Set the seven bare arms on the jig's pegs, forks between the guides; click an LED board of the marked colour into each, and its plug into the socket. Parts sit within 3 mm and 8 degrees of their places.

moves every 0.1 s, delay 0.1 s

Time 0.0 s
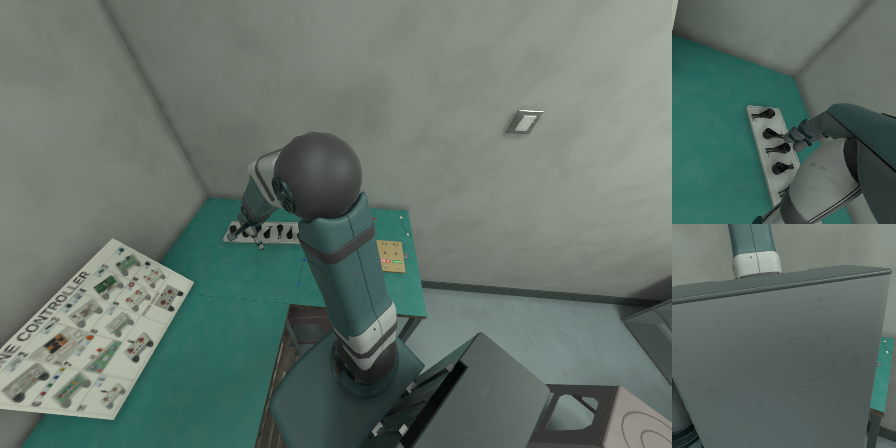C547 R429646372499600499435500576096t515488623i521606624m504606625e495537302 E460547

hold
R506501504500502500500
R516504510500504500500
R529507518500508500500
R542510525500511500500
R551511528500513500500
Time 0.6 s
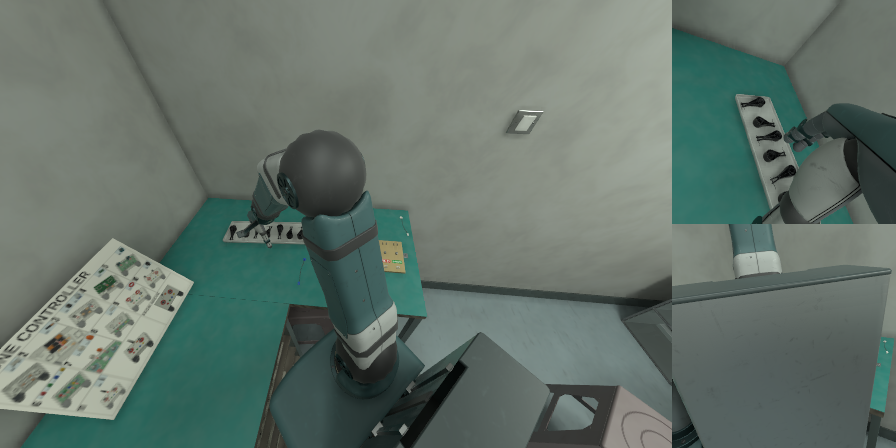C547 R437648377499600499441500581096t515488623i521606624m504606625e497537303 E460547

R555512527500513499500
R558512524500514499500
R560512521500514499500
R562512518500514499500
R563512515500514499500
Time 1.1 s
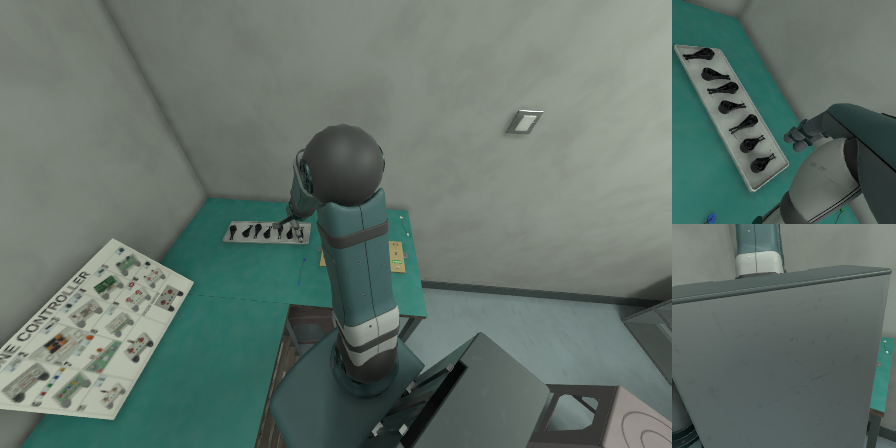C547 R468655390499600499465501594096t515488623i521606624m504606625e504537309 E460547

R564512511500515499500
R565512508500515499500
R565512504500515499500
R565511500500515499500
R565511496500515499500
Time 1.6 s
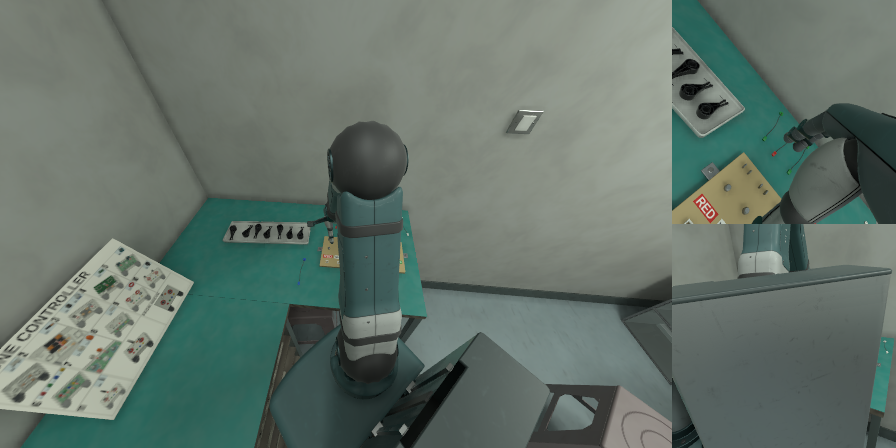C547 R500661394499600499492501600096t515488623i521606624m504606625e512538313 E460547

R565511492500515499500
R563511488500515499500
R561511485500515499500
R552509485500513499500
R540507487499510499500
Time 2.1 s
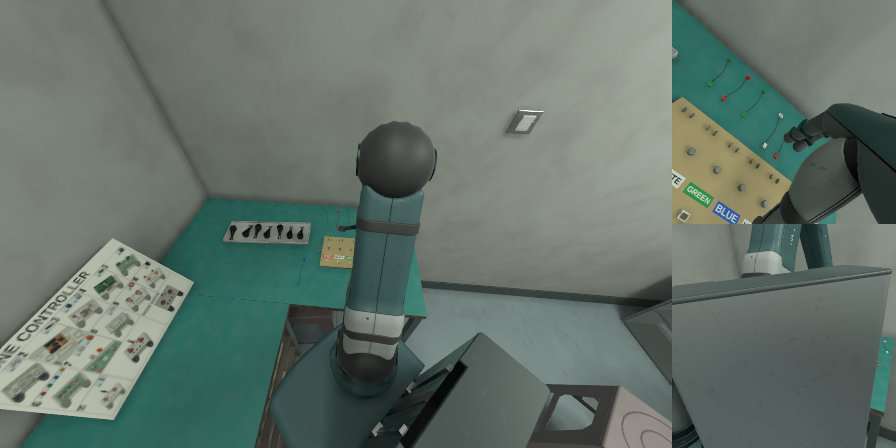C547 R529667388499600499518501598096t515488623i521606624m504606625e521539314 E460547

R525504492499506499500
R512502496
hold
hold
hold
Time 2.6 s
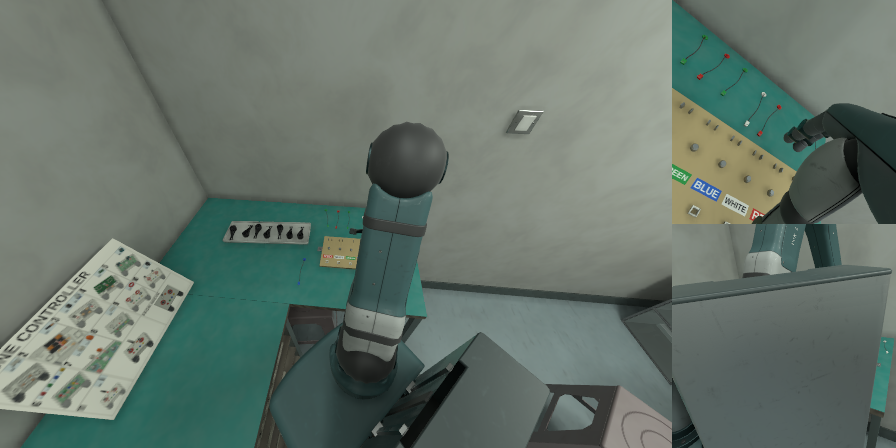C547 R536668386499600498523502597096t515488623i521606624m504606625e523539314 E460547

hold
R501499500
hold
R500499500e498503493
Re497507488
Re496509485
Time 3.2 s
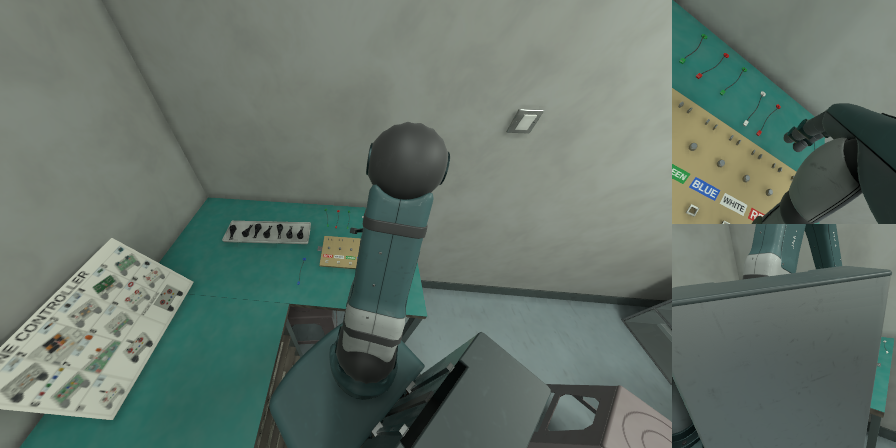C547 R536666386500600498523502597096t515488623i521606624m504606625e523538313 E460547

Re497509486
Re497509486
R500500500e498505492
Re495515479
Re495513481
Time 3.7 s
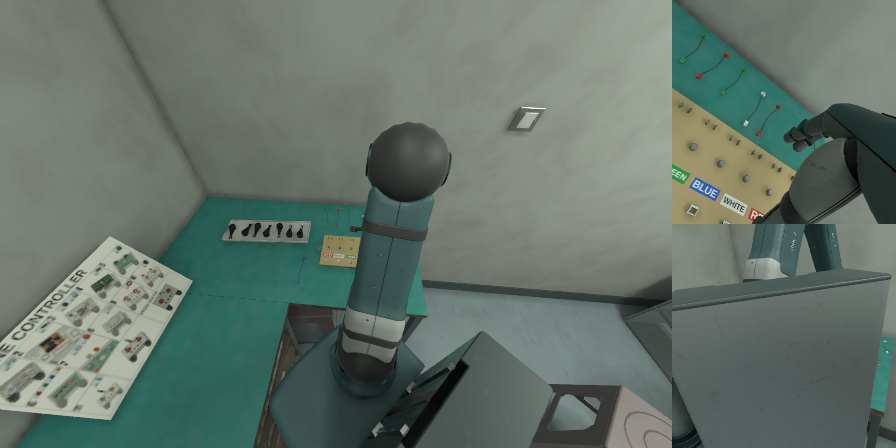C547 R536664386500600498523502597096t515488623i521606624m504606625e522537311 E460547

Re497509486
R500501500500500500500e498506493
Re496512484
Re495516479
Re495516480
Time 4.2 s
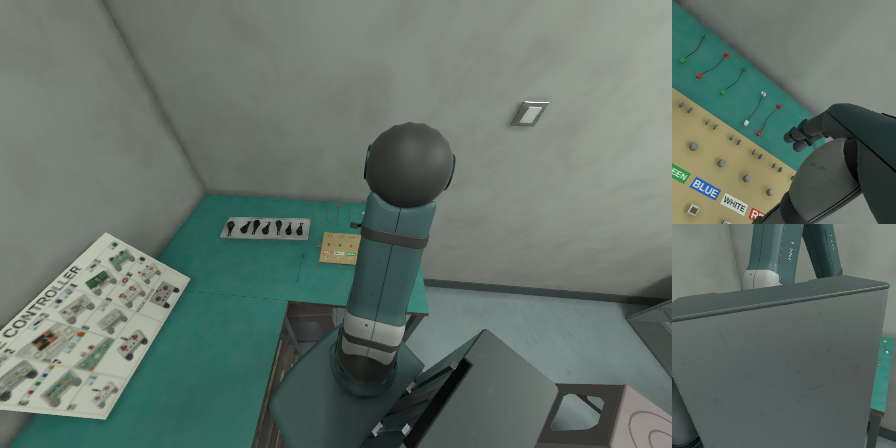C547 R536659386500600498523502597096t515488623i521606624m504606625e521535307 E460547

Re495516481
R500500501e496516483
Re497513488
R500500500
hold
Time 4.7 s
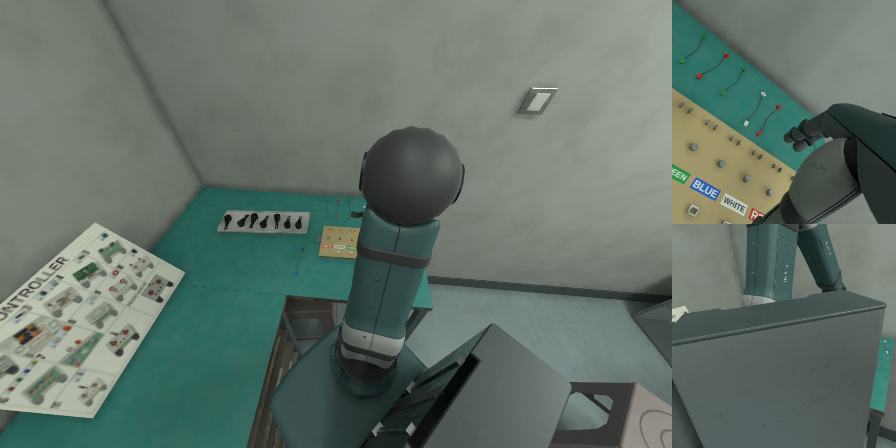C547 R536649386500600498523502597096t515488623i521606624m504606625e519533298 E460547

hold
hold
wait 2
Ri499500500m500490500
Ri497500500m500466493
Ri495500500m501445471
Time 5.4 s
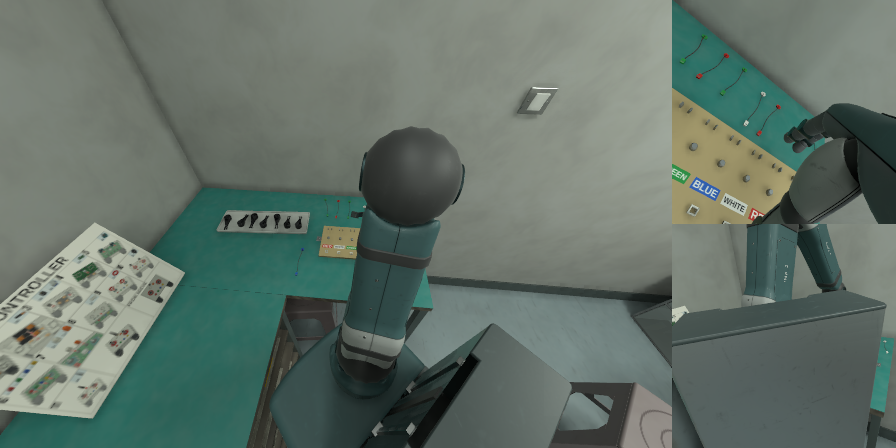C547 R536649386500600498523502597096t515488623i520606624m504594625e519533298 E460547

Ri495500500m502450457
Rm502472461
Rm501491478
hold
Rm500499494
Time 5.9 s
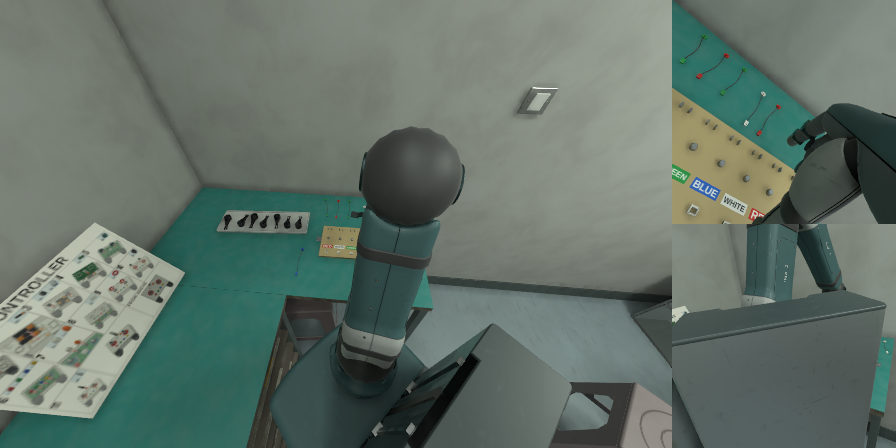C547 R536649386500600498523502597071t515488623i515605624m506544579e519533298 E460547

hold
R497501503500498499500t500509502i500485502
R489502511500494498500t500512502i500483502
R478503521501489497500t500512501i500485501
R465505531501484495500t500511500i500489500
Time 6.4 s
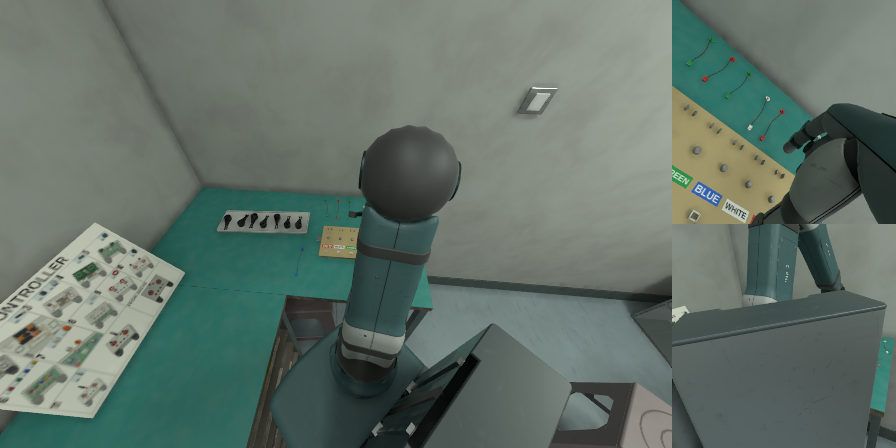C547 R533650389502600498517501599055t515497625i515591626m506543574e519534300 E460547

R455507536501480494500t500509500i500489500
R449507537502479494500t500510500i500489500
R446507534502479494500t500510500i500490500
R443506530503479494500t500509500i500495500
R440506528503479494500t500509500i500496500
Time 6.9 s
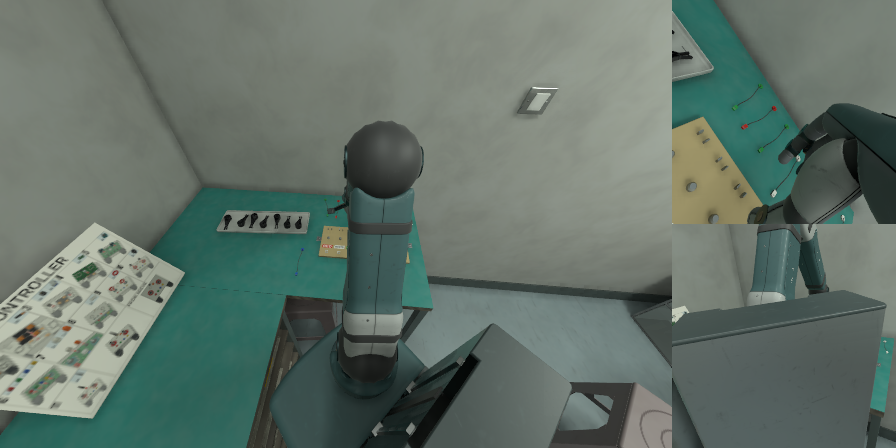C547 R510653407512599503481499598032t515512625i515576626m506543574e515538313 E460547

R439506525503480495500t500500499i500495499
R439506521503481495500t501513498i502483496m500500498
R437506518504481495500t500501500i500499500m500501500
R436506515504481495500t501514498i501490498m500500499
R435506512504481495500t499498501i498509502m500500501
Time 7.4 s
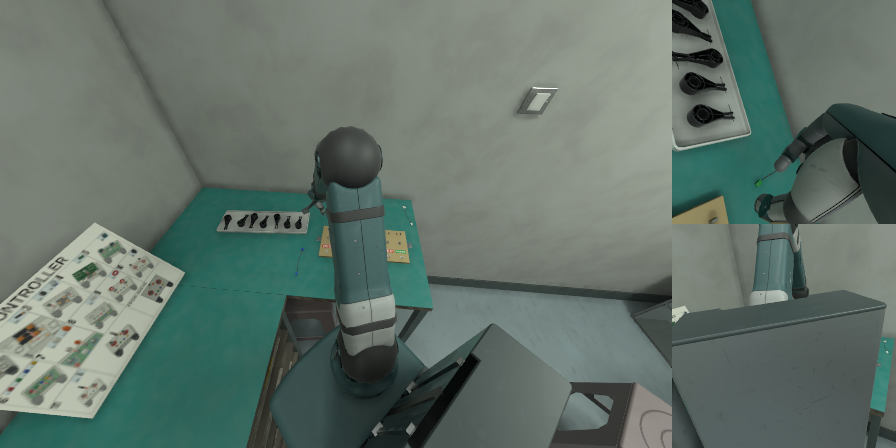C547 R480656419520597514448498585018t516521624i516566624m506544573e505545325 E460547

R435506509504482495500i499507501m500500501
R435506506504482496500t499495501
R435506503504482496500
R435506500505483496500
R436506497505483496500
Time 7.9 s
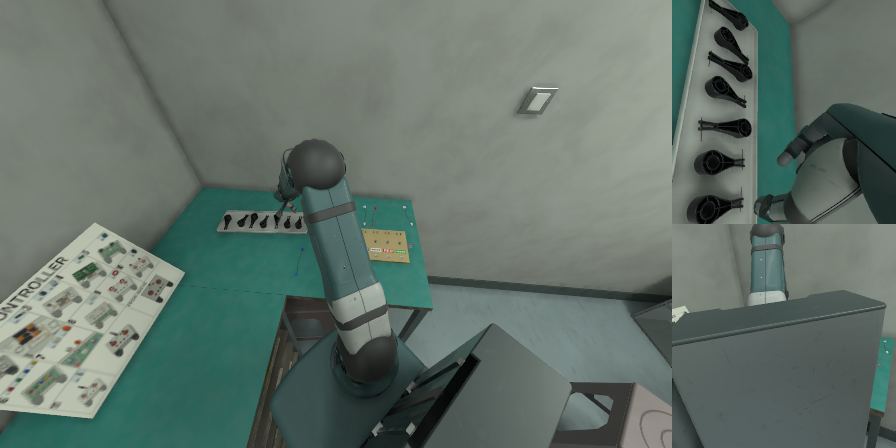C547 R447659423522594528423499564022t515521625i515573626m506544574e491553331 E460547

R438505495505484497500
R444504493504486497500
R456503493503489498500
R470503494502493499500
hold
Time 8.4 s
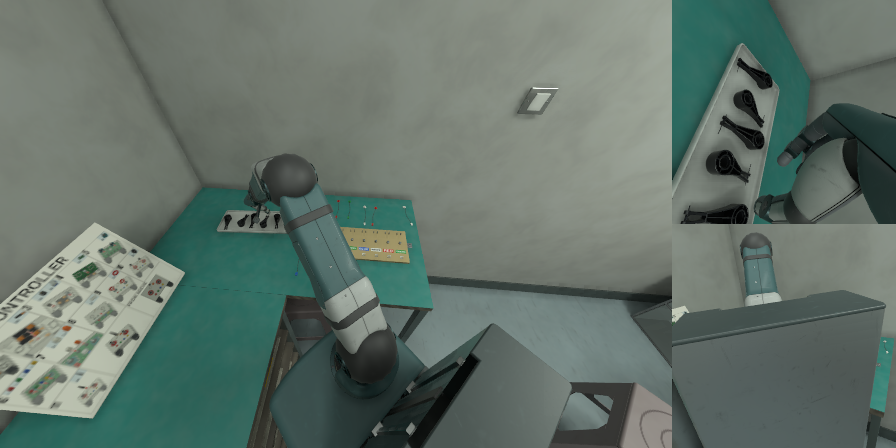C547 R419662421519590539409500542022t515521625i515573626m506544574e478561333 E460547

R495500498
hold
hold
R500512498502498499500
R500526497503497499500
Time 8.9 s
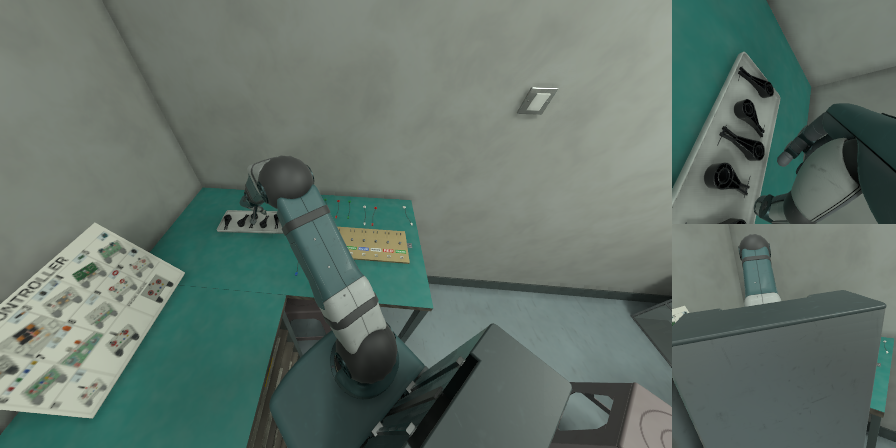C547 R418662420518590540409500541022t515521625i515573626m506544574e477561333 E460547

R500534496503497499500
R500535496502497499500
R500530497
R499523499
R499512500
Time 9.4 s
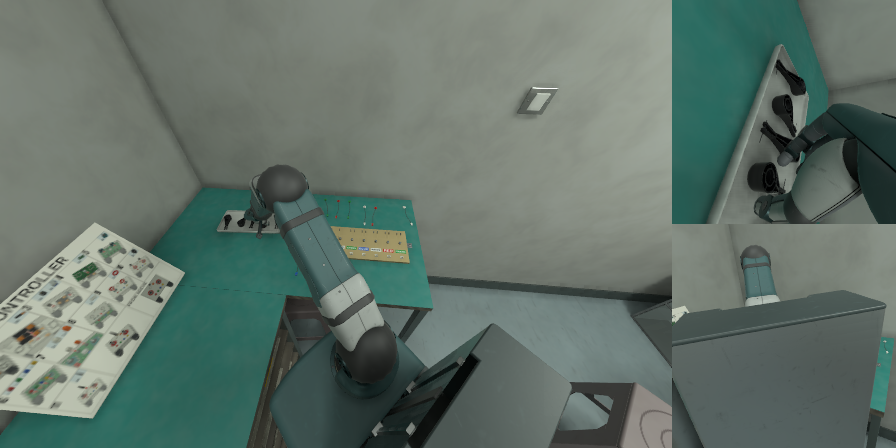C547 R418678419518588544407500537022t515521625i515573626m506544574e474568337 E460547

hold
hold
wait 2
Rt500507500i500495500
hold
Ri500494500
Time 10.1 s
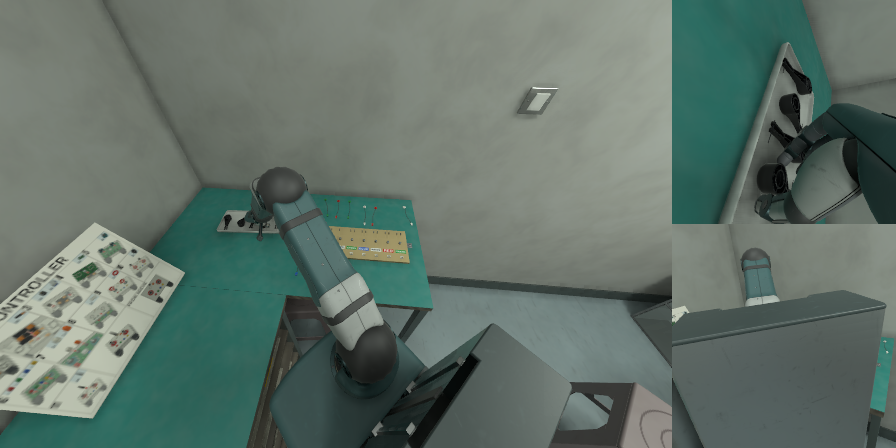C547 R417680419518588544407500537016t515525625i515570626m506544574e473570338 E460547

Rt500505500i500494500
Rt500501500i500498500
Rt500505499i500495499m500500499
Rm500500497
Rt500507498i500493498
Rm500500497
Rm500500497
Ri501494499m500500497
R501493500m500500497
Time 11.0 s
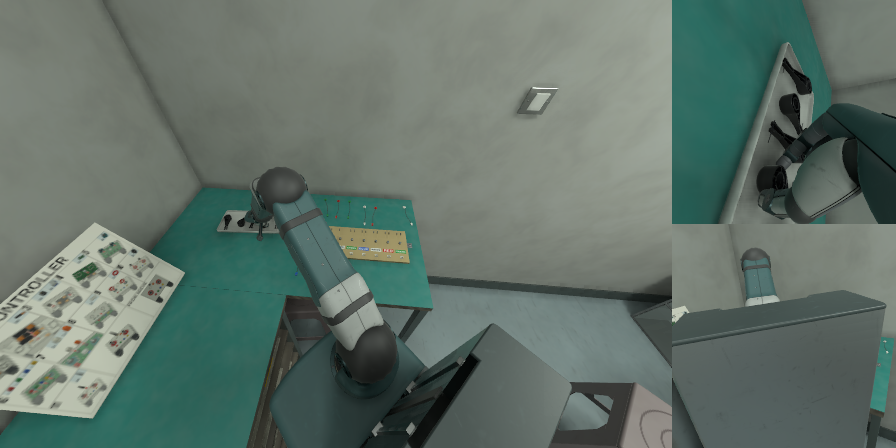C547 R417680419518588544407500537013t515527624i515567625m506544570e473570338 E460547

R502480499m500500497
R514474495500501500500
R535479489500504500500
R552488483500506500500
R559495478500507500500
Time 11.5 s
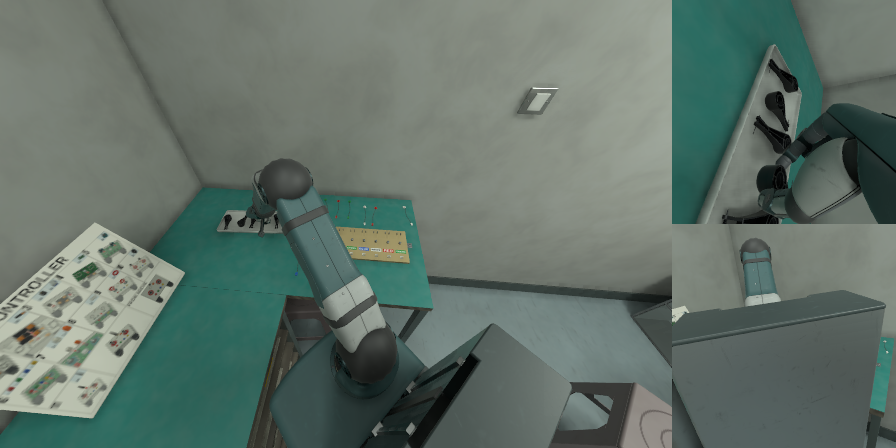C547 R427671416519588544409500540013t515527624i515568626m506544566e481559332 E460547

R560499475500507500500
R560500472500507499500
R559501469499507499500
R558501467499508500500
R546509473499507500500
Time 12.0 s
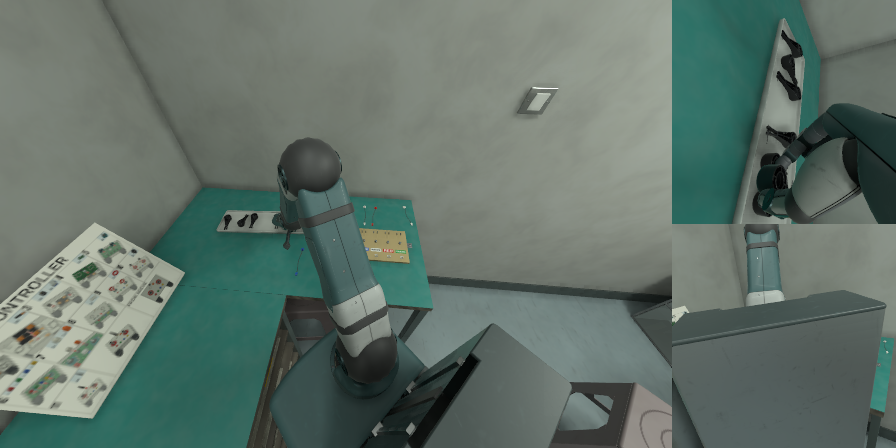C547 R457671401524588541414499552013t515527624i515568626m506544566e493547325 E460547

R527522484
R512529495500501499500
R505524500
R502514500
hold
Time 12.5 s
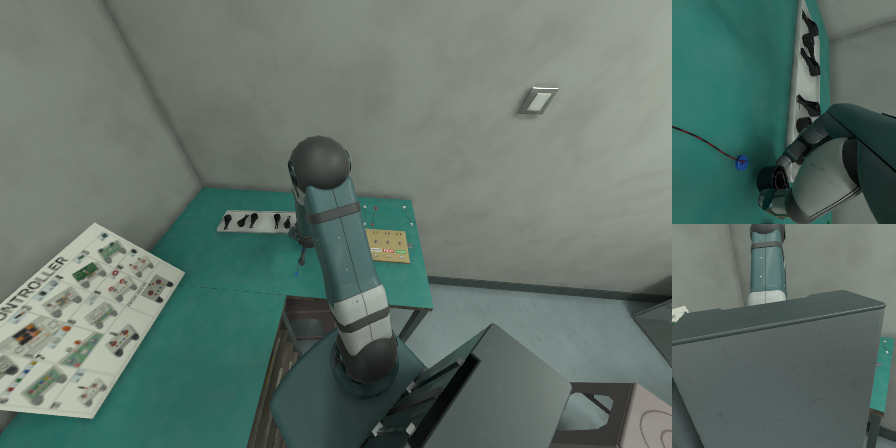C547 R468681395527588540417500556013t515527624i515568626m506544566e493552330 E460547

hold
R500501500
hold
Rt501503499i501496499
Rt501500500i500499500
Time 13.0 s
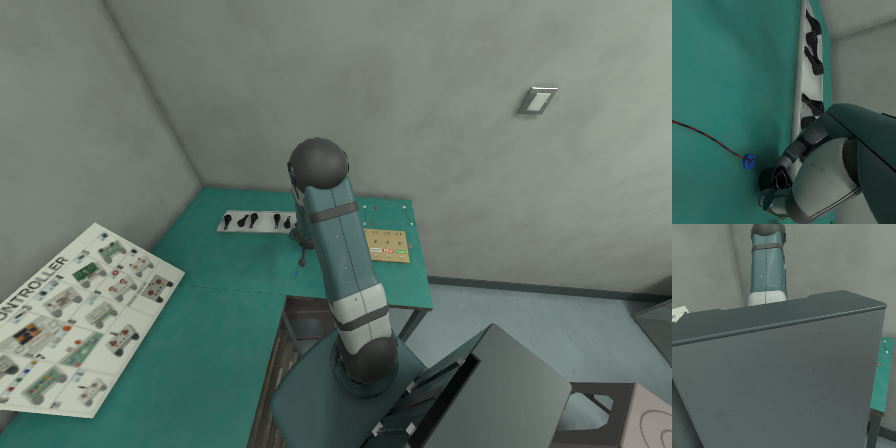C547 R468681395527588540417500556013t515528624i515568626m506544566e493552331 E460547

Rt500498500i500502500
Rt500496500i500505500
Rt500495500i500505500
Rm500500501
Ri500501500m500500504
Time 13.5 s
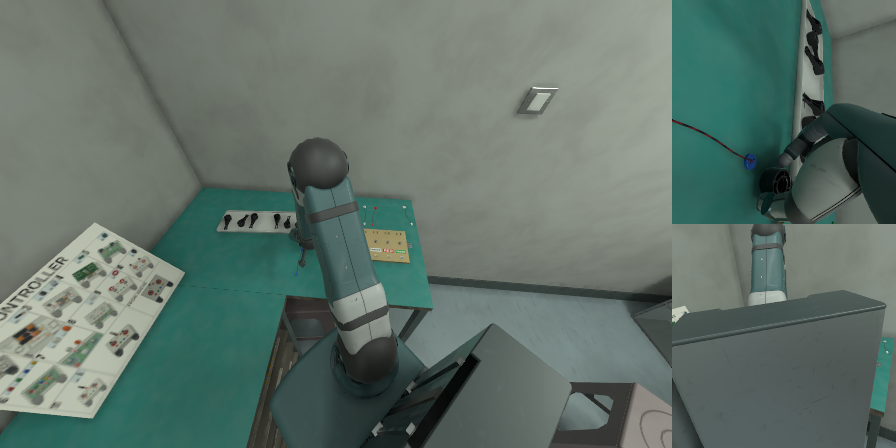C547 R468682395527588540417500556020t515523624i515573626m506544566e493552331 E460547

Rm500500506
Rm500500506
Ri500499500m500500502
Rm500500502
hold
R500494500m500500502
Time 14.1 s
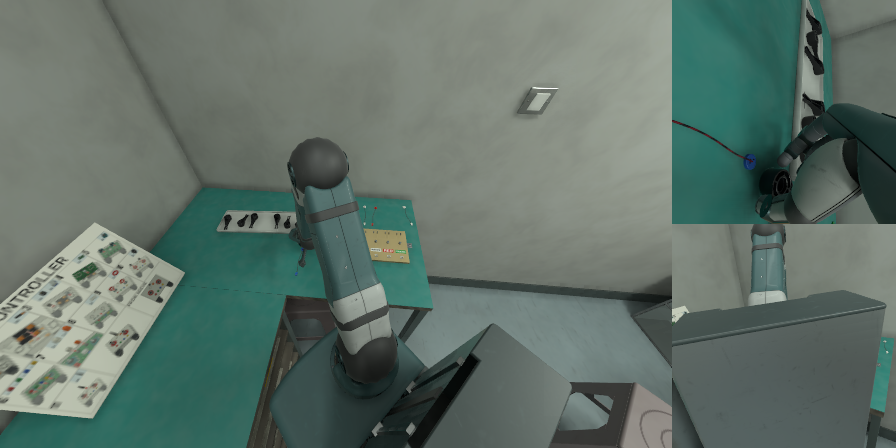C547 R468682395527588540417500556021t515522624i515573626m506543573e493552331 E460547

R500484500
R497473502
R492466506499500501500
R478469515498499501500
R460481526497497502500
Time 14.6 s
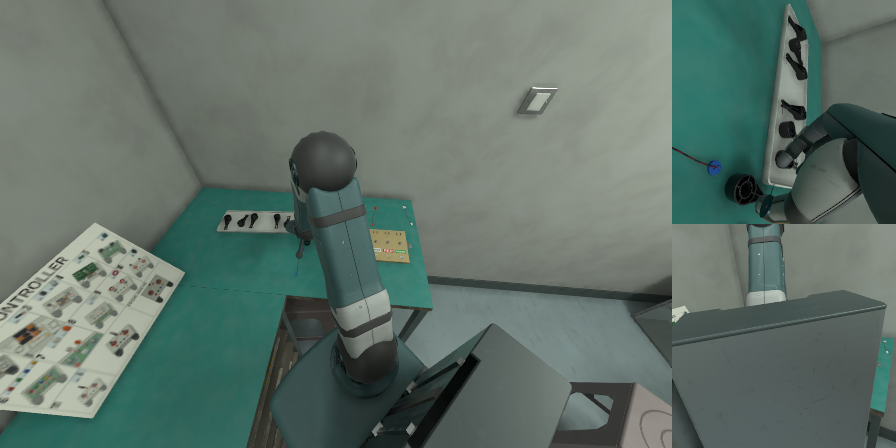C547 R463669398525588539417500555021t515522624i515572626m506543574e495545323 E460547

R446491533497496502500
R440495532497496502500
R438495528497496503500
R436494525497496503500
R435495522497496502500
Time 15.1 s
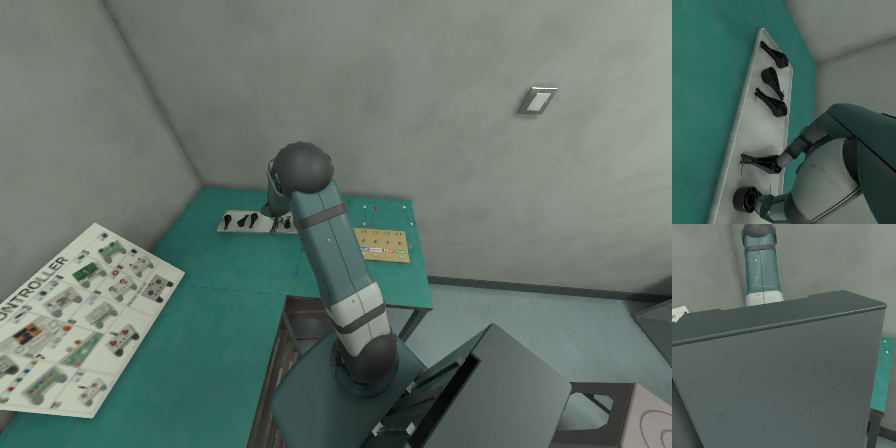C547 R436665412520591535413500550021t515522624i515572626m506543574e486552328 E460547

R434495519497496502500
R434495516497497502500
R434495513498497503500
R442496510498497502500
R455497506499497501500
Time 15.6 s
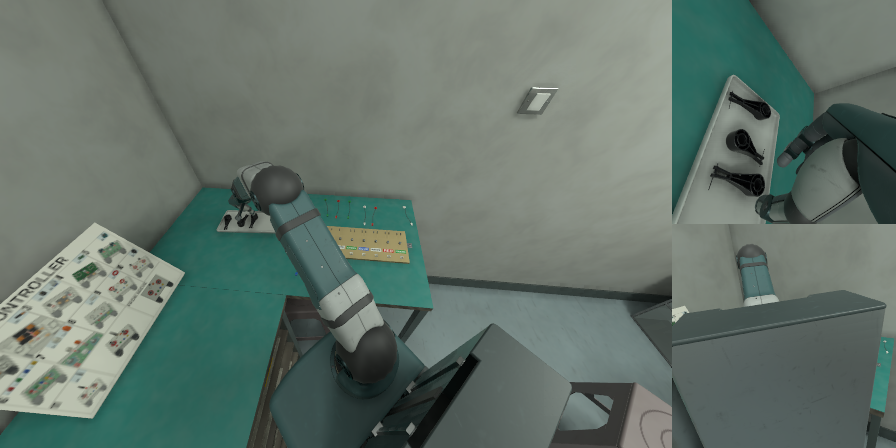C547 R403662421516594531410500544021t515522624i515572626m506543574e472567334 E460547

R471498503499498501500
R486499500
hold
hold
hold
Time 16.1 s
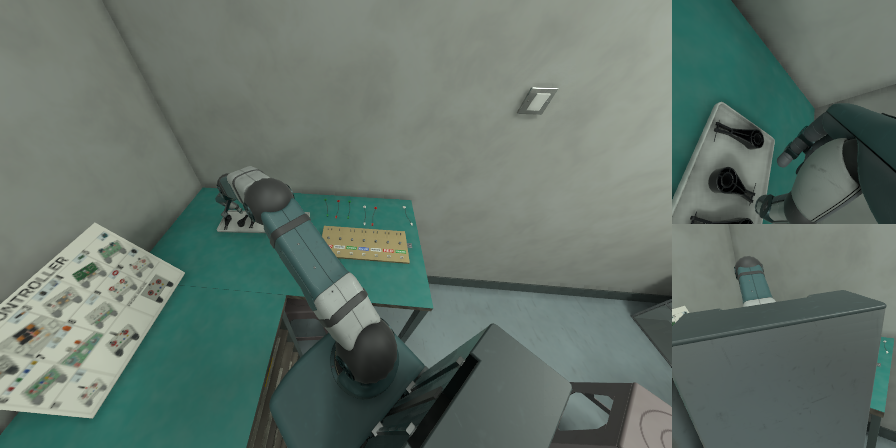C547 R392661422514594530409500542021t515522624i515572626m506543574e466576336 E460547

R500513499501499500500t501499500i500501500
R500526497502498500500
R500535496503497499500
R500534497503497499500t500499500
R500531498
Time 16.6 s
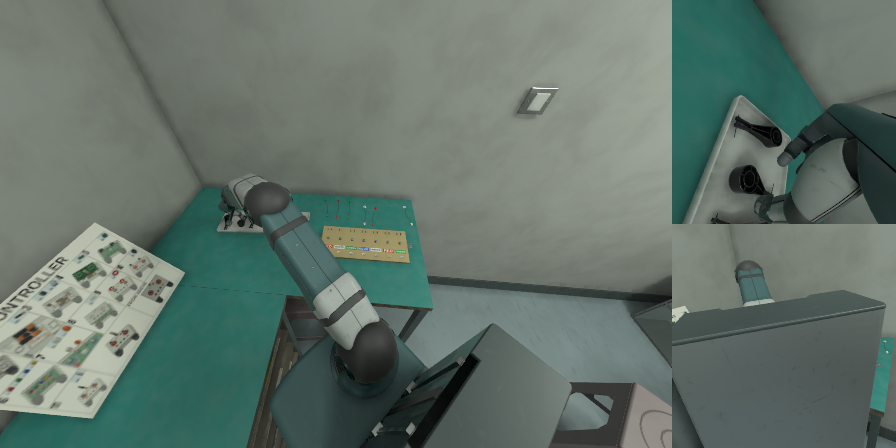C547 R392672421514593533408500539022t515521624i515573626m506543574e464579337 E460547

R500523499
R499512500
R500504499500500500500
hold
hold
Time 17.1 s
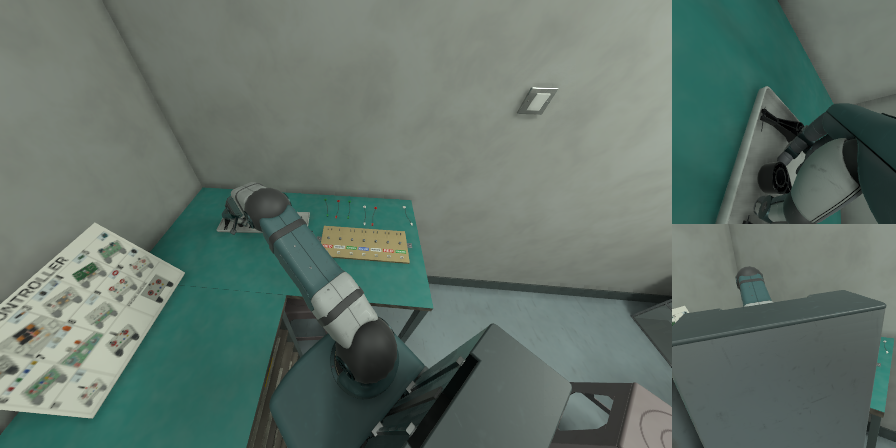C547 R392680420514593534408500539023t515520624i515573626m506543574e463584339 E460547

Rt500505500i500494500
hold
Rt500505500i500494500
Rt500504500i500493500
Rt500504500i500493500
Rt500502500i500496499
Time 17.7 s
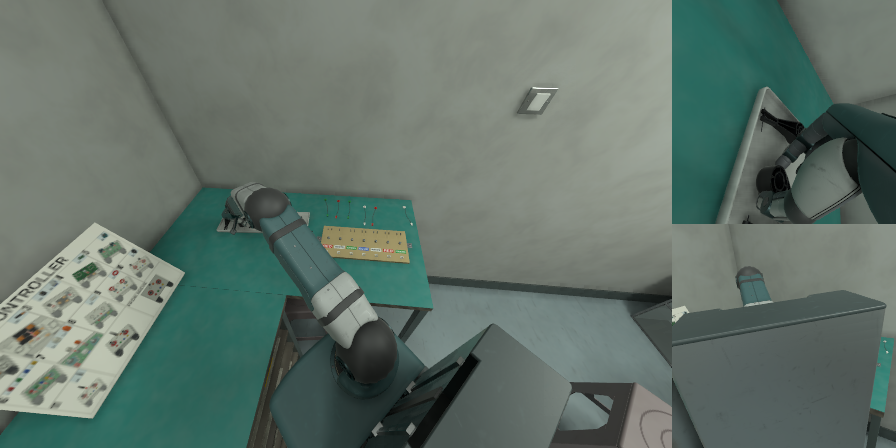C547 R392680420514593534408500539015t515525624i515567626m506543574e463584339 E460547

Rt500505499i501495498m500500497
hold
Rt500509498i501493498m500500497
Rm500500497
hold
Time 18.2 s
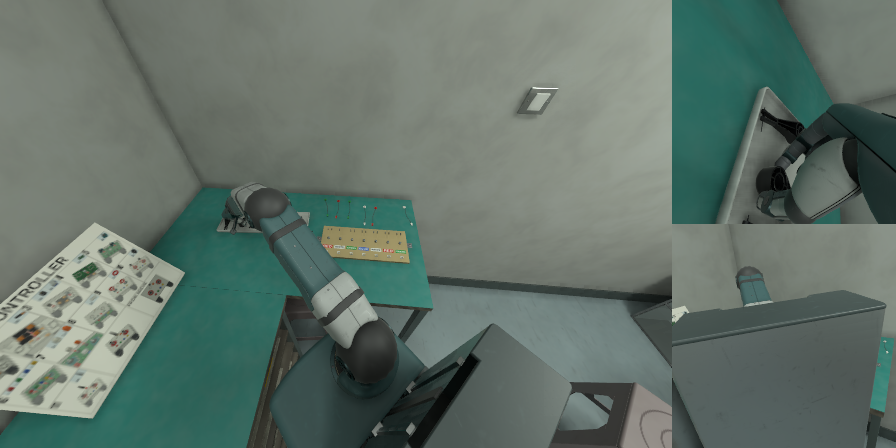C547 R392680420514593534408500539014t515525624i515566625m506544571e463584339 E460547

R500498500t501507499m500500497
R501488501
R504478503500501500500m500500497
R518476512500503500500
R534481522500506500500
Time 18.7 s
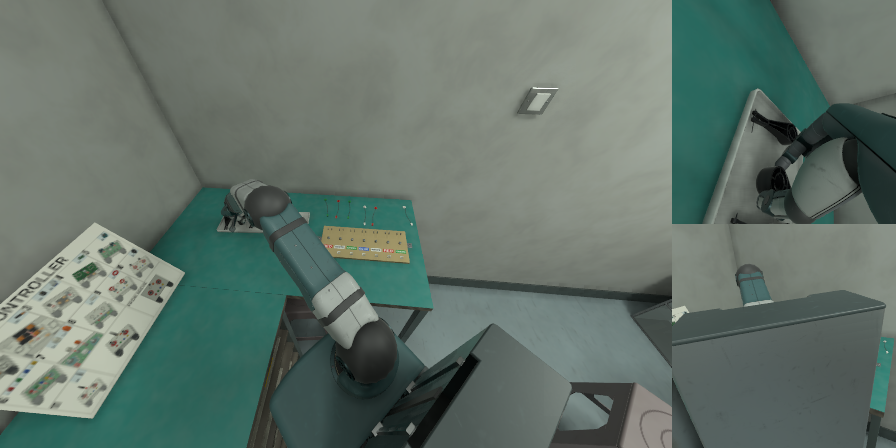C547 R393676421514593534408500539014t515526625i515566625m506544568e464581338 E460547

R547490529500509500500
R553497530500510500500
R556499530500510500500
R557500528500509500500
R558500526500509499500
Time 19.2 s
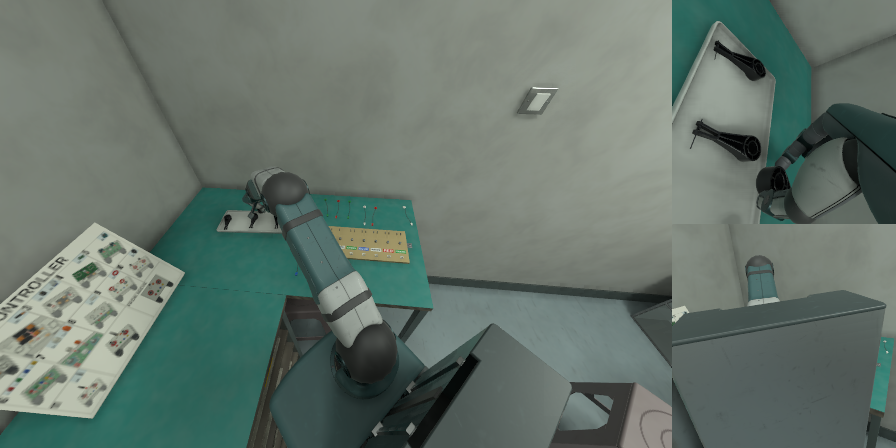C547 R416671434518593531415499552014t515526625i515566625m507544566e474576342 E460547

R559500524500510500500
R560499522500510500500
R561500520500510500500
R560502517500509500500
R556506514500509499500
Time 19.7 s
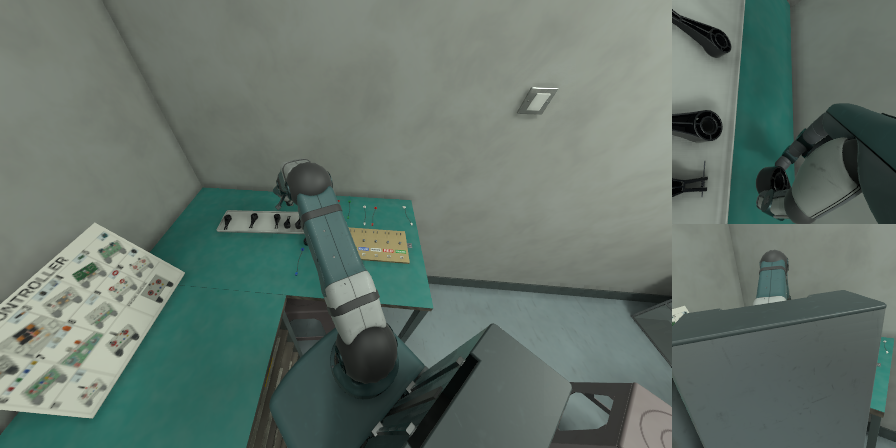C547 R449671448524593527426499568014t515526625i515566625m507544566e489572348 E460547

R536515509
R516525504500502500500
R504525501500501500500
R501517501
R501509500
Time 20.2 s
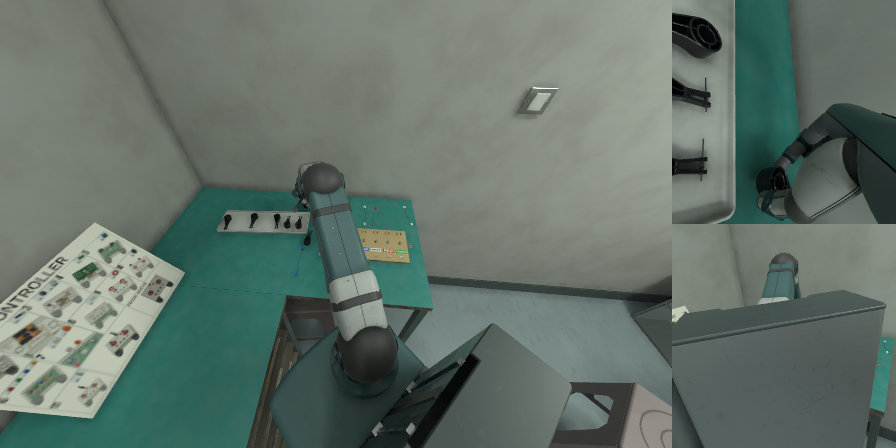C547 R462680451526593525431500573014t515526625i515566625m507544566e492577352 E460547

hold
hold
hold
Rt500504499i500496499
Rt500499500i500499500
Rt500498500i500502500
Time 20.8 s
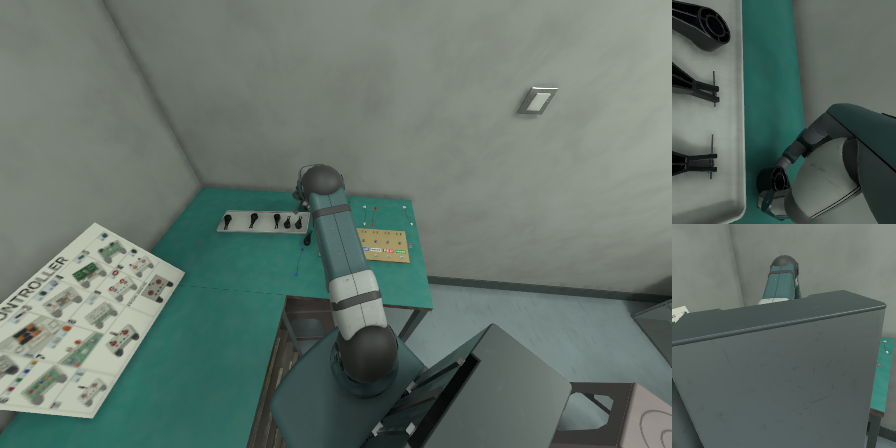C547 R462681451526593525431500573014t515525625i515566625m507544566e492578352 E460547

Rt500496500i500504500
Rt500495500i500506500m500500502
Rt500497500m500500505
Rt500499500m500500506
Rm500500505
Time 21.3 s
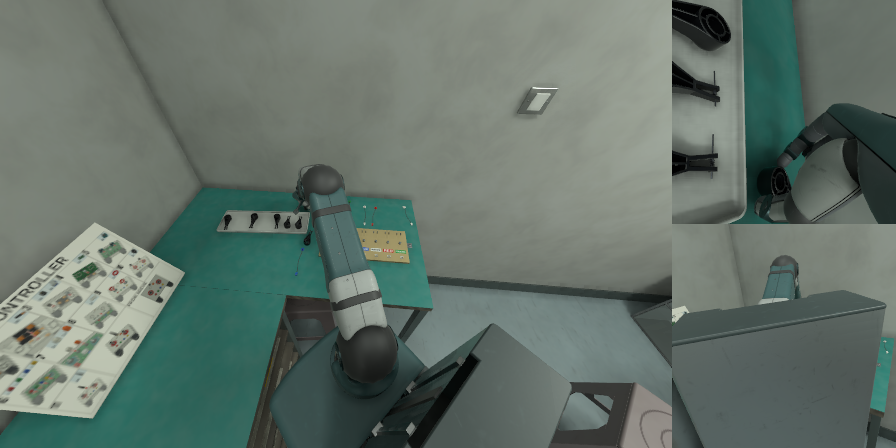C547 R462682451526593525431500573022t515521625i515572626m507543569e492578352 E460547

Rm500500503
hold
Rm500500501
hold
R500495500
R500485500
R498474499
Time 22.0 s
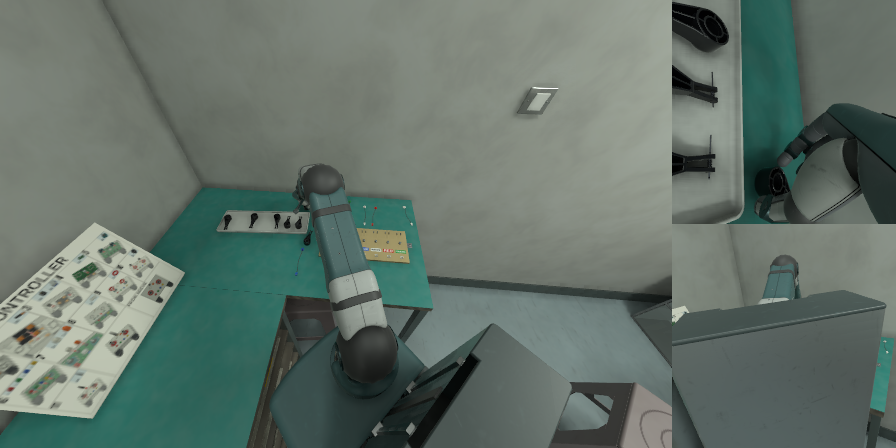C547 R462679451526593525431499573022t515521625i515573626m507543574e492576351 E460547

R494466499500499500500
R480469497500496499500
R459480493501491499500
R443490488502489498500
R438494486502488498500
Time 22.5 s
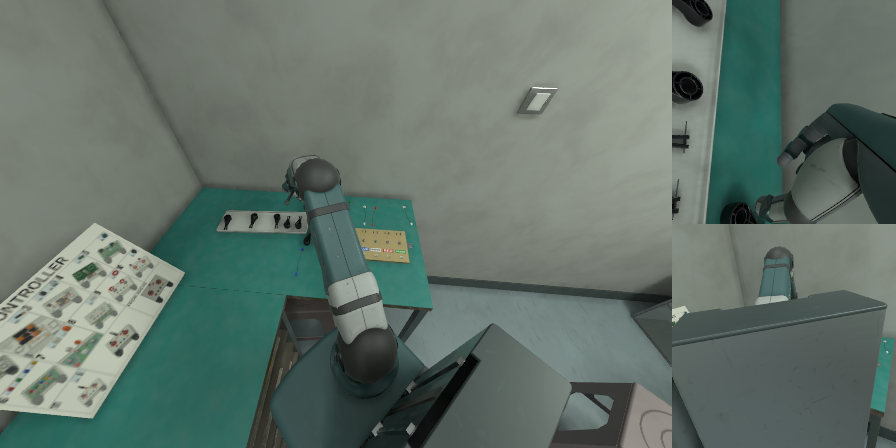C547 R447666448525592530424499565022t515521625i515573626m507543574e487571346 E460547

R439494483502488499500
R439493481502488499500
R440493479502488499500
R441493477502488499500
R450495479502490499500
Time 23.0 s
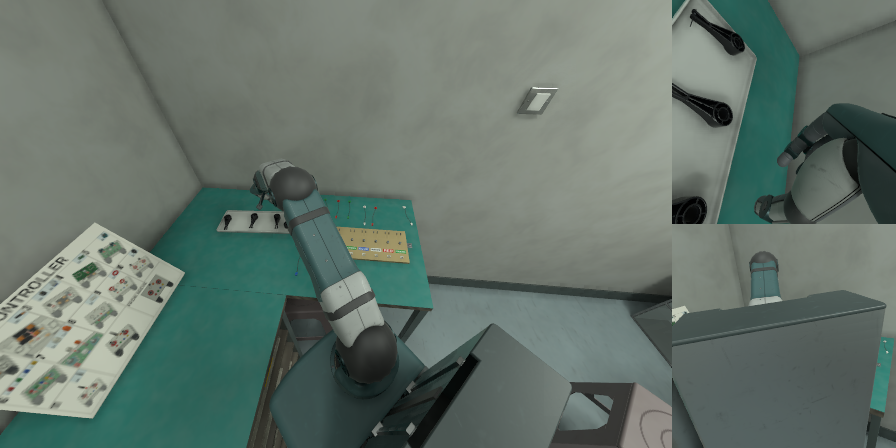C547 R416663438520590538412500547022t515521625i515573626m507543574e475574342 E460547

R462496482501492499500
R477497488501495500500
R489498494
hold
R499500500
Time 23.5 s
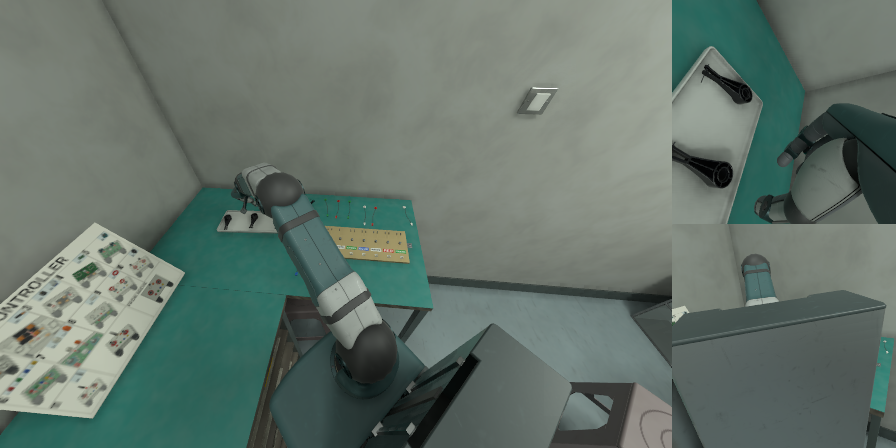C547 R405661433517590541408500539022t515521625i515573626m507543574e471575339 E460547

hold
R500507499
R500519498
R500530497
R500536497
R500533497
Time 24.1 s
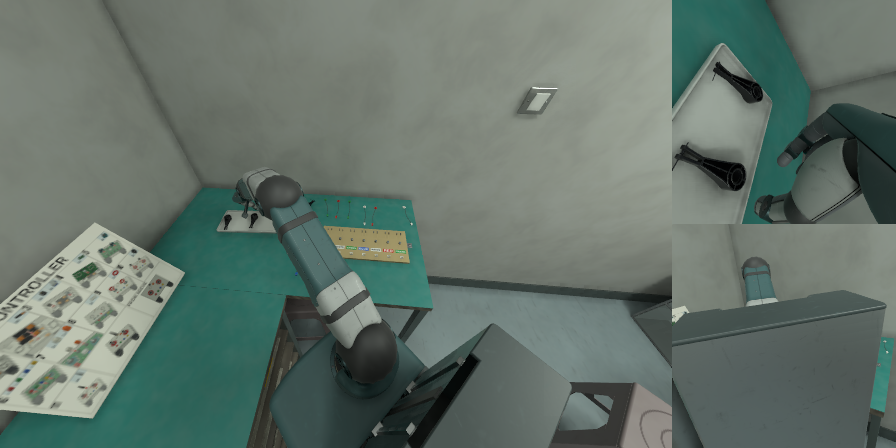C547 R405670432517590541408499539022t515521625i515573626m507543574e469579341 E460547

R500527498
R500518499
R500508500
hold
hold
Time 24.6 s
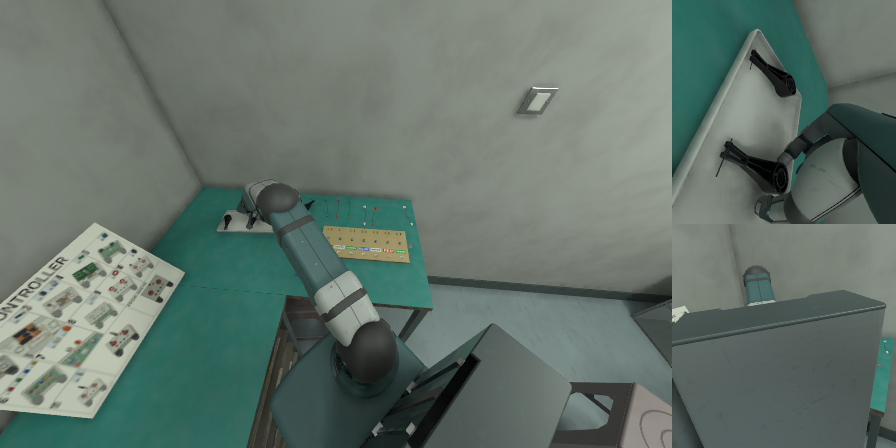C547 R405681431517590541408500539022t515521625i515573626m507543574e468584343 E460547

hold
Rt500506500i500494500
hold
Rt500506500i500494500
Rt500505500i500494500
Rt500503499i500496499
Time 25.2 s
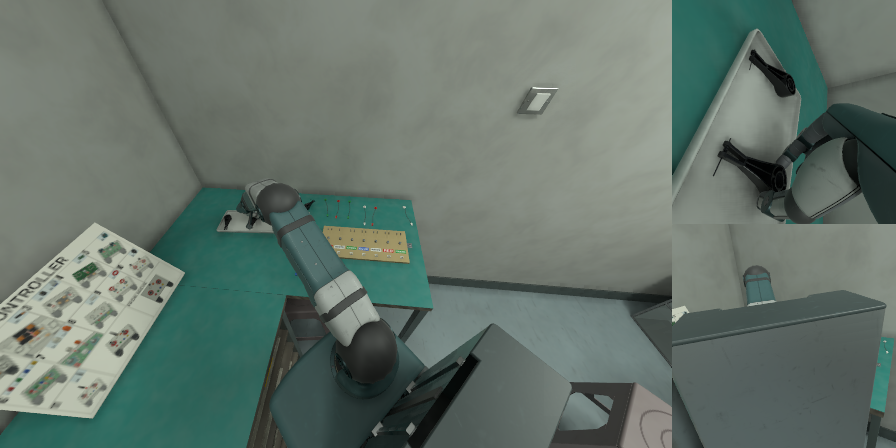C547 R405680432517590541408499539015t515526625i515568626m507543574e468584343 E460547

Rt501505498i501493498m500500498
Ri501494498m500500497
Rt501508499i501493499m500500497
Rt500508499m500500497
Rt500507499m500500497
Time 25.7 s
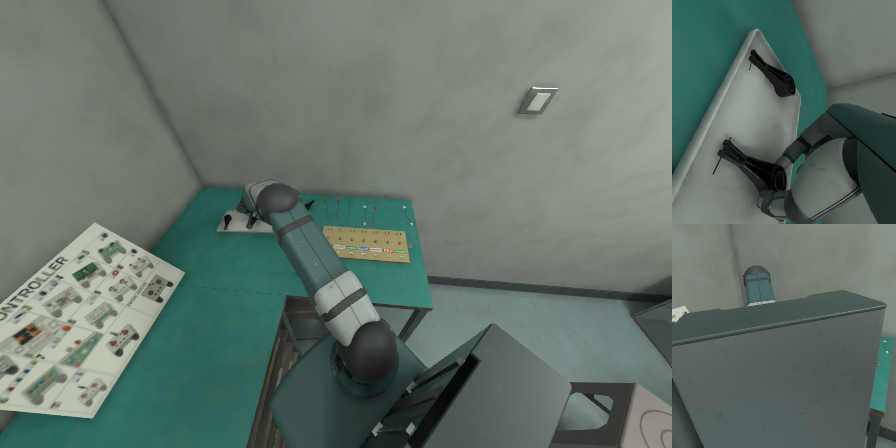C547 R405680432517590541408499539013t515526624i515567626m507543571e468584343 E460547

hold
R501493500m500500497
R501481499
R512475492500501500500
R530478481499502500500
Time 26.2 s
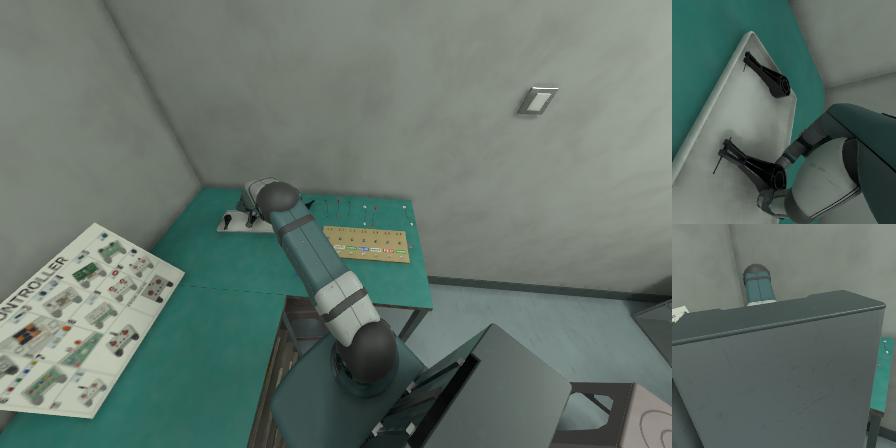C547 R405675431517590541408499539013t515526625i515567626m507544567e470578341 E460547

R544486471499503500500
R551494465500504500500
R552499463500504499500
R552500461499504499500
R552501460499504499500
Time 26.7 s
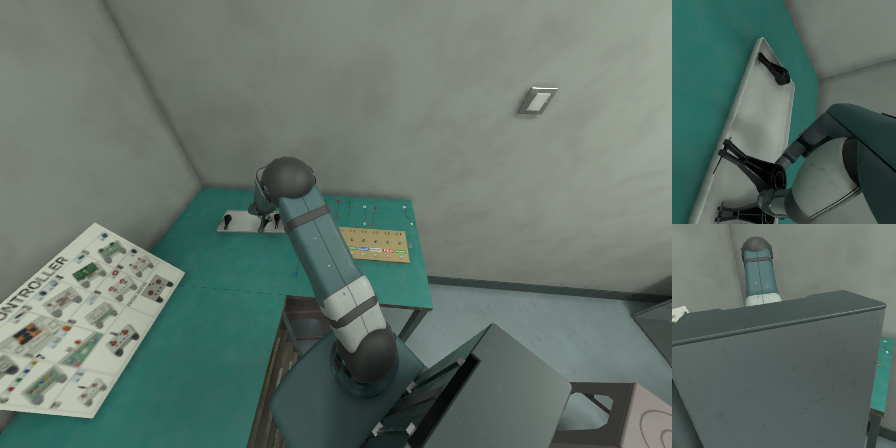C547 R426671417519590540410499544013t515526625i515567626m507543567e479561333 E460547

R551502459499504499500
R540510466499503500500
R523522481500502500500
R509529494
R503524500
